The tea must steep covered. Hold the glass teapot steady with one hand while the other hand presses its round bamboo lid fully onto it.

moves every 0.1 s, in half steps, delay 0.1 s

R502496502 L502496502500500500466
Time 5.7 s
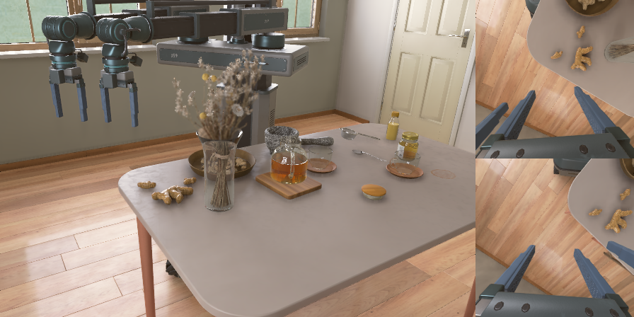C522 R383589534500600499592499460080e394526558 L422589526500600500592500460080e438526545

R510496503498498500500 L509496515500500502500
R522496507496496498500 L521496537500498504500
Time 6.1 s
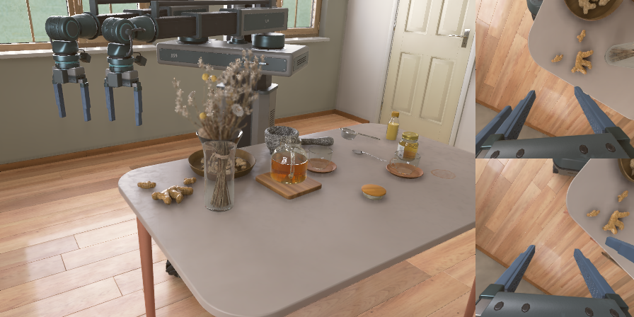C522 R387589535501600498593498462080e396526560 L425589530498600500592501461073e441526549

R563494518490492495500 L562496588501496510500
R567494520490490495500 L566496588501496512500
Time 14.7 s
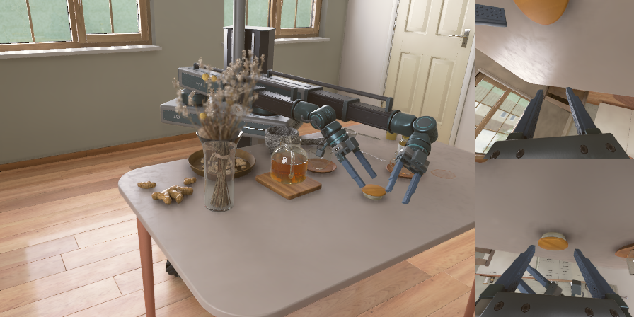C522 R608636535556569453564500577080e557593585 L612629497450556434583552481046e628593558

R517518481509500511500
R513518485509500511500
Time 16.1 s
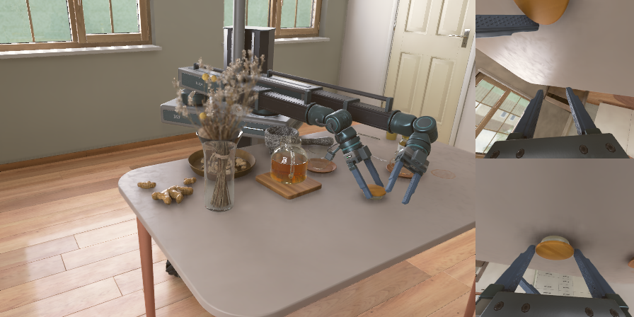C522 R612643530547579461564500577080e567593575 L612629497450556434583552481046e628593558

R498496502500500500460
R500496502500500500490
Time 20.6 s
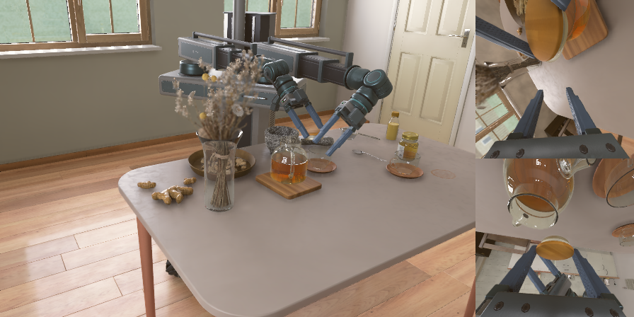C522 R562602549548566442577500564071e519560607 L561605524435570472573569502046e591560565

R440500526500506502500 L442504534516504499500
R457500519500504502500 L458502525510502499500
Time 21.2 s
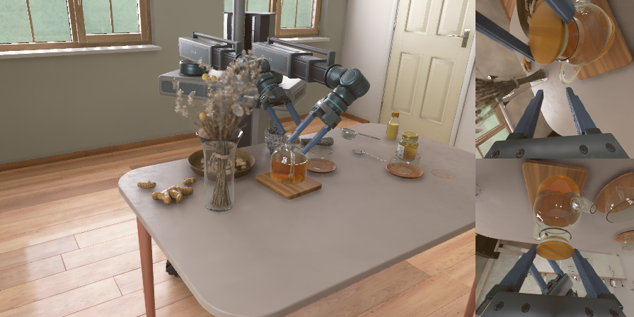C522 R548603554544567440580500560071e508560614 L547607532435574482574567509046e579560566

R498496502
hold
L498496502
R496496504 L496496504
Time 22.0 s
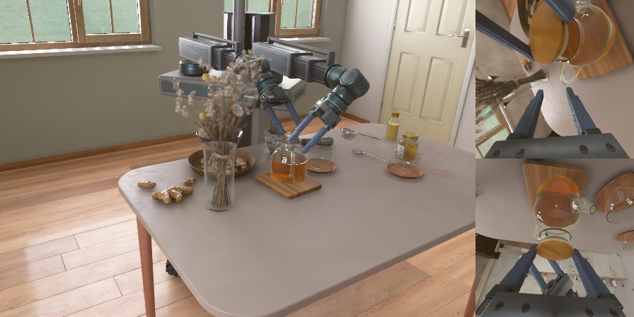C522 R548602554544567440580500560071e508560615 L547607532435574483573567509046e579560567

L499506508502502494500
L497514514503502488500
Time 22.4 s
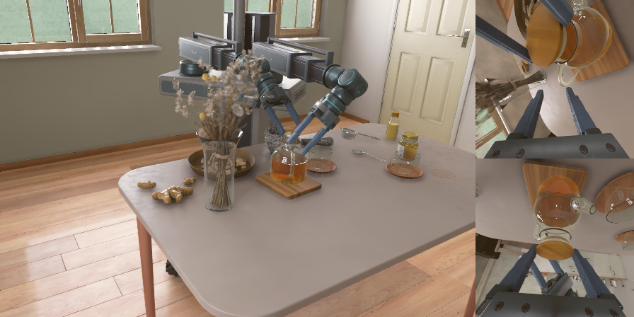C522 R548602554544567440580500560071e508560615 L547609533438577484576564509046e577560567

R498498500502500500500 L491528515504502476500
R498500500 L493524511505502478500
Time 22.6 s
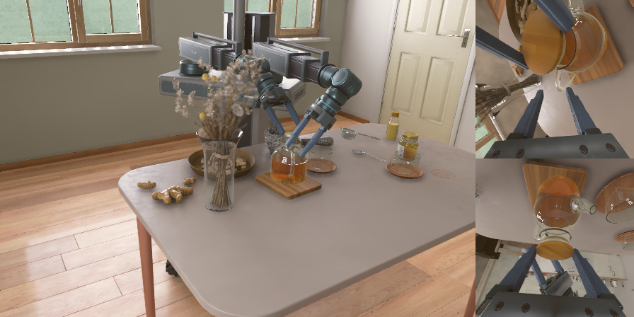C522 R548603554544567440580500560071e508560615 L546612535444582485581557510046e573560568

L492518507505500482500
L494510502503500488500
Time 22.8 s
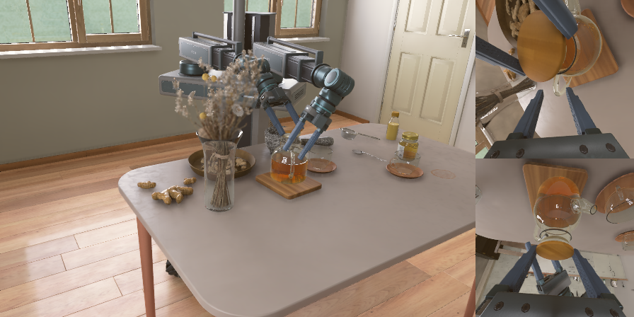C522 R548603554544568441580500560071e508560614 L545615536451587487586550511046e568560568

L496504502502500494500
hold
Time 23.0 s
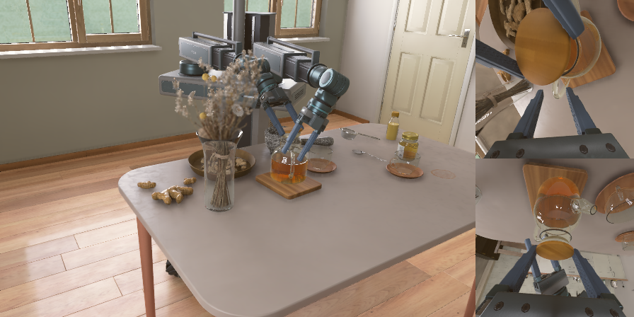C522 R548603554544568441580500560071e508560614 L545616536456589489588545511046e566560568

hold
L498496500500500500464
hold
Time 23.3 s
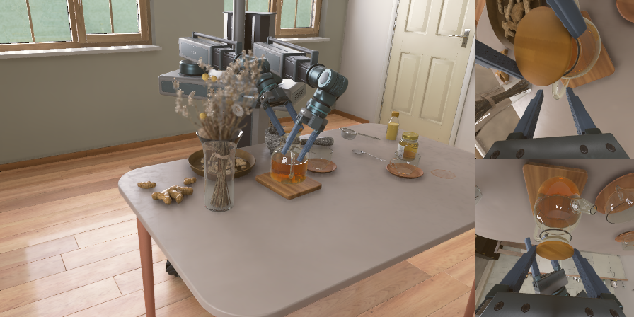C522 R548603554544568441580500560071e508560614 L545617536457589489589545512046e565560568

hold
hold
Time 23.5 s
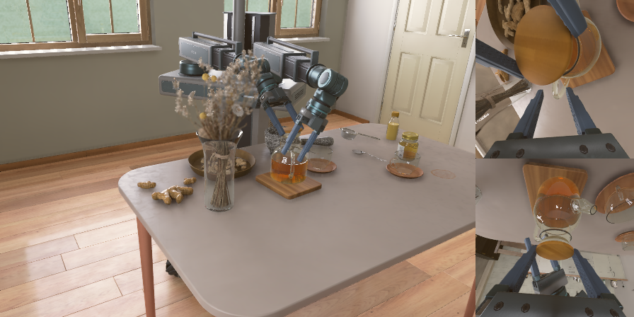C522 R548603554544568441580500560071e508560614 L545617536457589489589545512046e565560567

hold
hold
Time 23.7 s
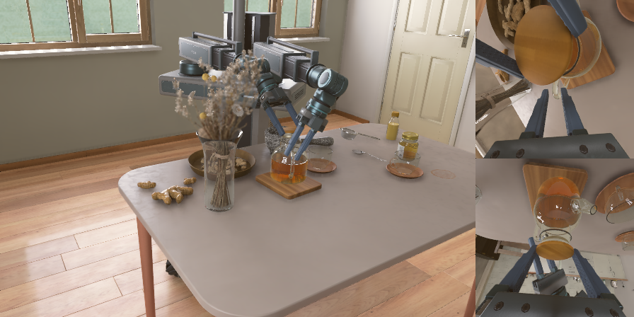C522 R548603554544568441580500560071e508560614 L545617536457589489589545512018e565560567

L500496502500500500496
hold
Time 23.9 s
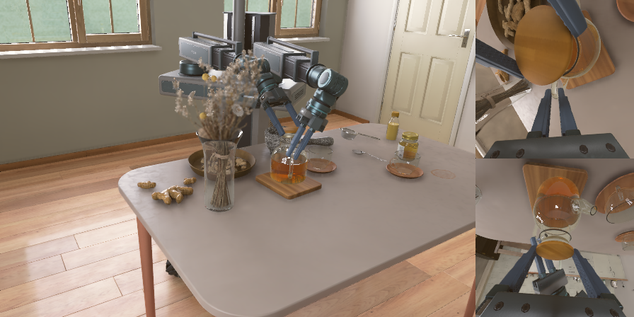C522 R548603554544568441580500560071e508560614 L544617536457589489589545512013e565560567

hold
R498498502
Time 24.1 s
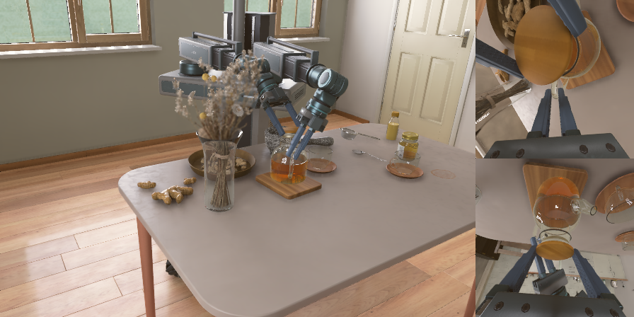C522 R548603554544568441580500560071e508560614 L545617536457589489589545512013e565560567

R496502502502500502500
R496506500504500504500
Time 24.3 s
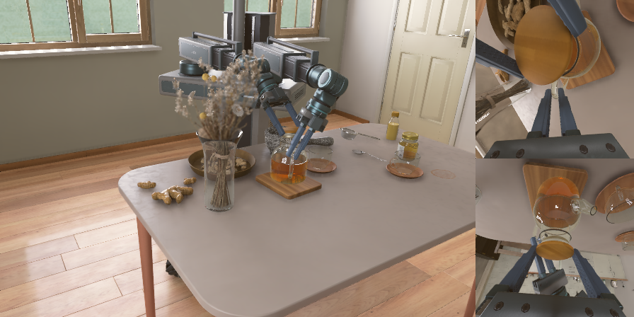C522 R548603554544568441580500560071e508560614 L545617536457589489589545512013e565560567

R498508500504500504500
R500508502504500504500
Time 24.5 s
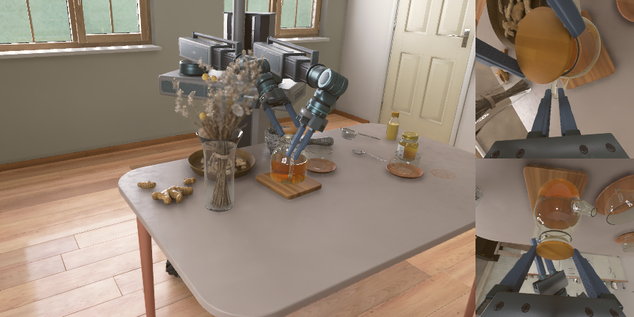C522 R547604554543569442580500560071e508560613 L545617536457589489589545512013e565560567

R500508502504500504500
R498508502506500504500
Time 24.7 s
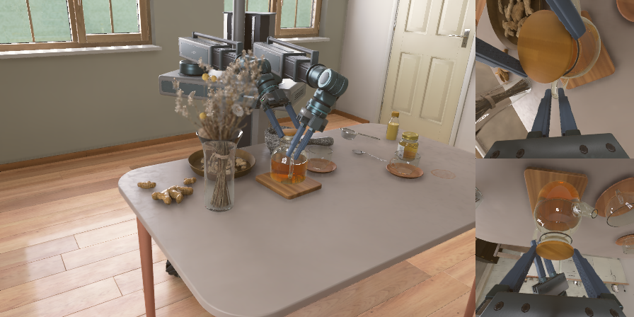C522 R547605554542571443580500560071e509560612 L545617536457589489589545512013e565560567

R498508502506500504500
R500508502506500506500
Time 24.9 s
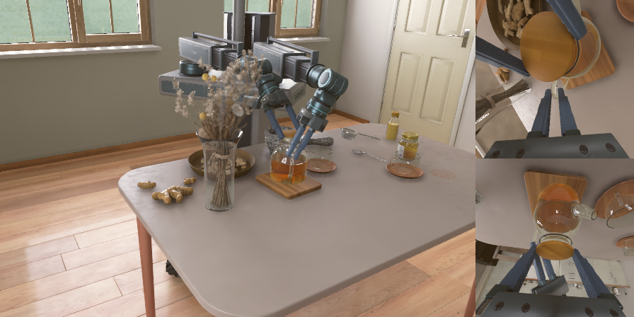C522 R547606554541573445580500560071e510560611 L545617536457589489589545512013e565560567

R500508502506500506500
R500506500506500504500
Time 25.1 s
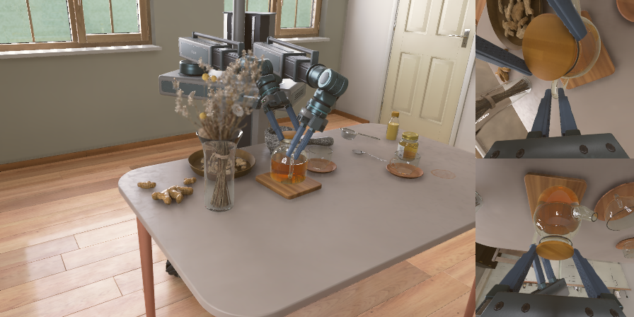C522 R548607554540575447580500560071e511560610 L545617536457589489589545512013e565560567

R498506502504500504500
R498504502504500504500
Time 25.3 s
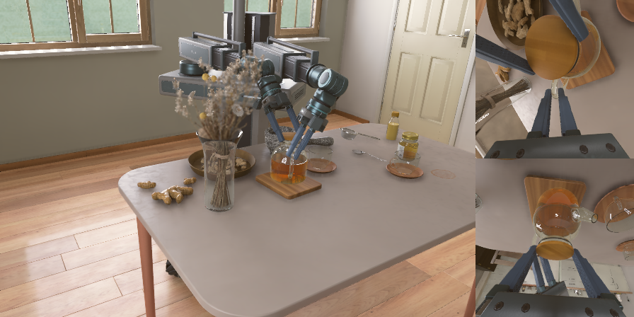C522 R548609554539577448580500560071e511560609 L545617536457589489589545512013e565560567

R498504502504500504500
R498504502
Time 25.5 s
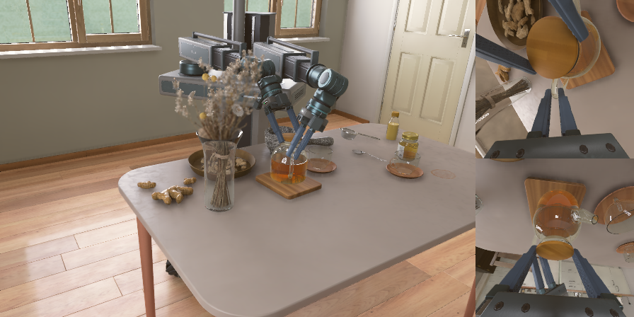C522 R548609554537578450580500560071e512560608 L545617536457589489589545512013e565560567

R498502502502500502500
R498502502502500502500
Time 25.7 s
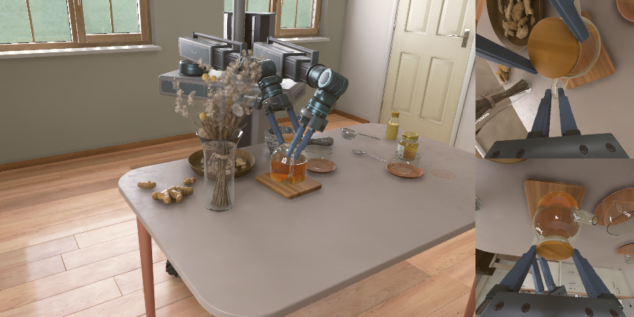C522 R548610554537579451580500560071e513560607 L545617536457589489589545512013e565560567

R498502502504500502500
R498504502504500504500
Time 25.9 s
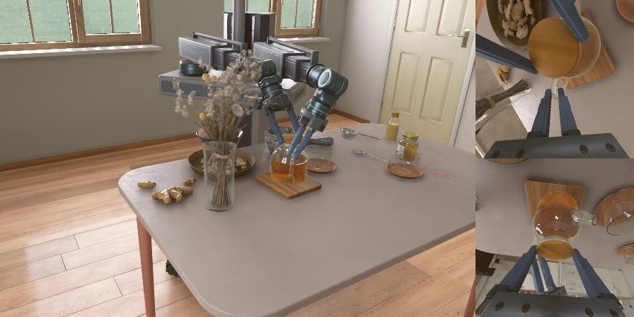C522 R548610554536579451580500560071e513560607 L545617536457589489589544512013e565560567

R498504504504500504500
R496506504504500504500
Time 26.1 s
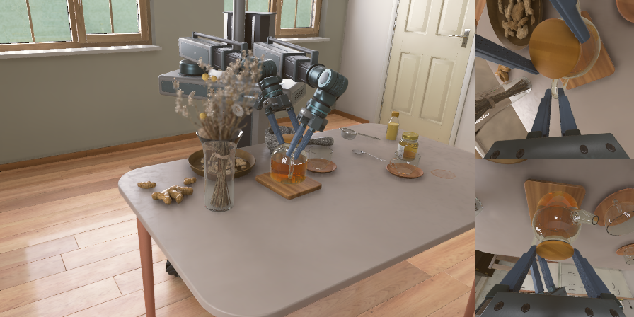C522 R548610553536580452580500560071e513560607 L545617536457590489589544512013e565560567

R498498502500500500500 L498498502500500500500
hold
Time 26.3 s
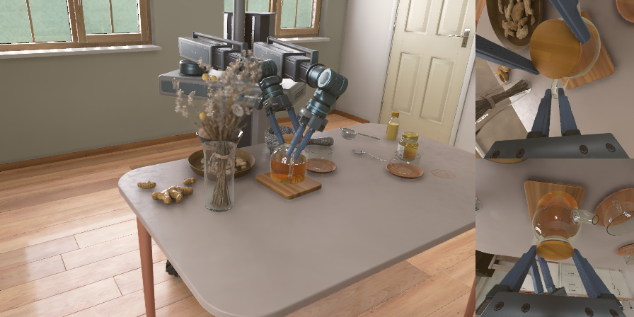C522 R548610553536580452580500560071e513560606 L545617536457590489589544512013e565560567

hold
hold
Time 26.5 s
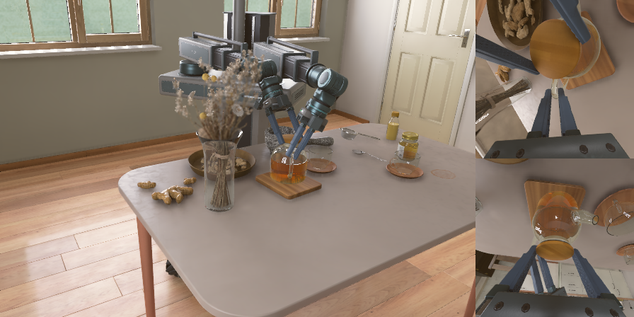C522 R548610553536580452580500560071e513560607 L544617536457589489589544512013e565560567

hold
hold
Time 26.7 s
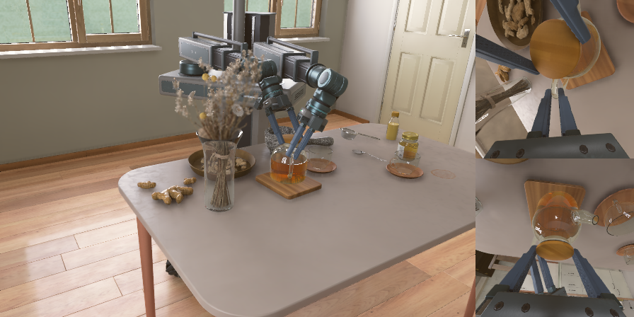C522 R548610553536580452580500560071e513560607 L544617536457589489589544512013e565560567

hold
R500500502502500500500
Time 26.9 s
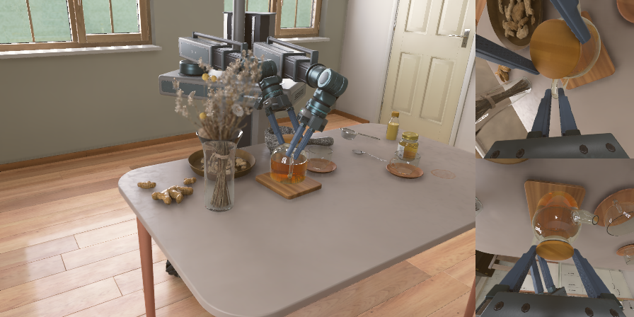C522 R548610553536580452580500560071e513560607 L544617536457589489589544512013e565560567

hold
hold
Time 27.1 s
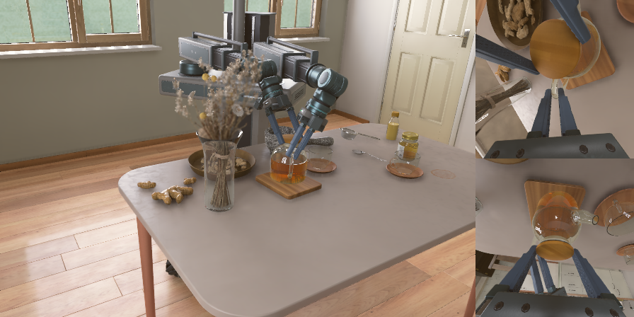C522 R548610553536580452580500560071e513560607 L544617536457590489589544512013e565560567

R500498500500500500500
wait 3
R500498500500500500510 L500498500500500500533
hold
hold
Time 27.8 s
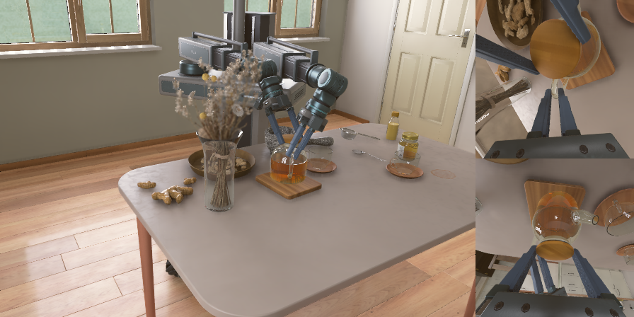C522 R548610553536580452580500560071e513560607 L544617536457590489589544513013e565560567

hold
R498496502 L498496502
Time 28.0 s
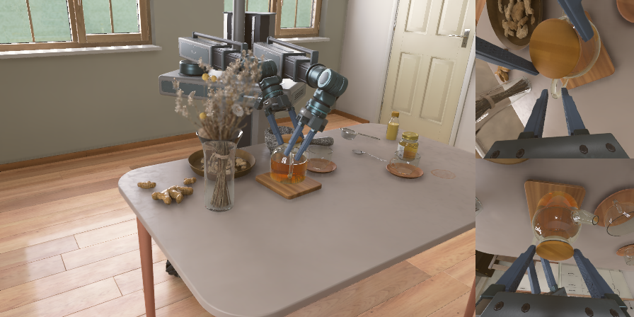C522 R548611553536580452580500560080e513560607 L545617536457590489589544513034e565560567

hold
hold
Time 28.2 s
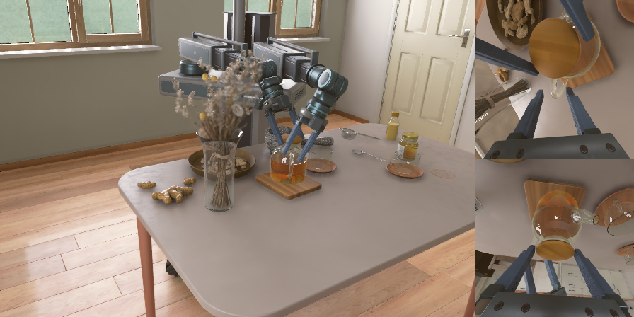C522 R548611553536580452580500560080e513560606 L545617536457590489589544513046e565560567

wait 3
R500490502e500492500 L498490502e500492500
R500476502e500478500 L498476502e500478500
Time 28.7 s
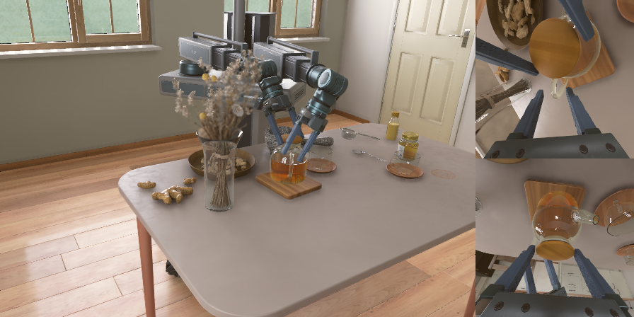C522 R548611553536580452580500560080e513560607 L545617536457590489589544512046e565560567

R498458502e498464502 L498458502e502464500
R498446502e496456504 L498446502e504456502
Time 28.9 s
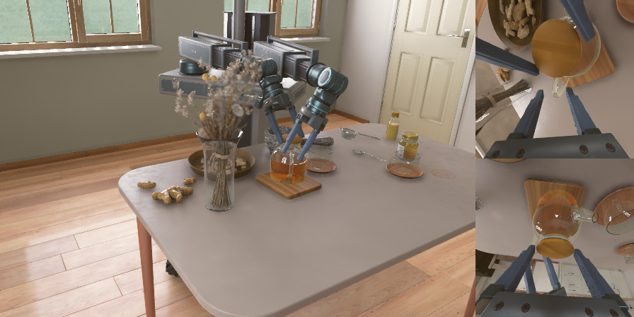C522 R548609553536580452580500560080e513558606 L544615536457590489589544513046e565558567

R498440502e494454506 L500438502e508454501
R498442502e496456504 L500440502e506456502
